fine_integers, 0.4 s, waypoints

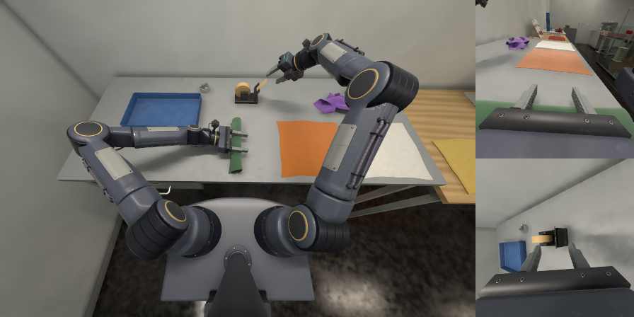R 696 -166 1009, 38 56 -74, -1 -80 -60, 55. L 417 -34 894, -1 -97 -24, -100 1 0, 70. Base. Head 0 63. Camera 37 0 1489, 45 0 -89, 0 -100 0
69610,-16599,100896,-24556,1679,-4758,5474,41696,-3412,89359,13801,-13920,10804,6957,0,0,0,-16,11001

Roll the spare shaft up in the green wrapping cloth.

69616,-16599,100897,-24552,1679,-4757,5474,41686,-2289,89430,13805,-13927,10798,6957,10,-4,2,-23,10993
